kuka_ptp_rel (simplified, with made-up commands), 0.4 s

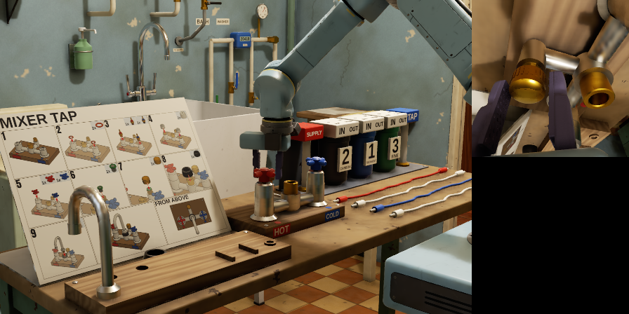R joints 21 46 31 99 -46 51 -106, 595 -8 74, 1 0 -100, -88 -48 0, 37. Torso joints 536. Base. Camera -324 1041 399, 69 -69 -20, -71 -71 0

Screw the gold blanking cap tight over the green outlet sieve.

PTP_REL {A1 7.87, A2 5.53, A3 13.21, A4 -2.37, A5 -14.95, A6 8.43, A7 -36.78}
